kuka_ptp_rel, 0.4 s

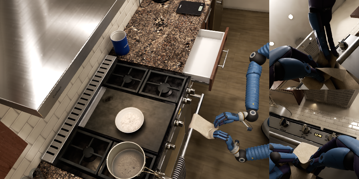R joints 35 22 -61 87 -54 -71 115, 845 -90 714, 84 -5 -54, 46 -46 76, 0, tips 11 39 143, 17 47 144, 5 47 144, -10 42 137. L joints 44 5 -53 33 12 69 21, 892 -63 691, 64 -77 0, 11 10 -99, 0, tips 17 -38 144, 23 -47 143, 5 -41 142, -10 -38 136. Torso joints 367. Camera 1418 565 2310, -9 -61 -79, -92 36 -17

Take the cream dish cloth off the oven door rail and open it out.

R: PTP_REL {A1 -0.15, A2 -0.12, A3 -0.13, A4 -0.37, A5 -0.77, A6 -0.02, A7 0.61}
L: PTP_REL {A1 -0.06, A2 -0.13, A3 0.00, A4 -0.28, A5 -0.05, A6 0.23, A7 -0.05}
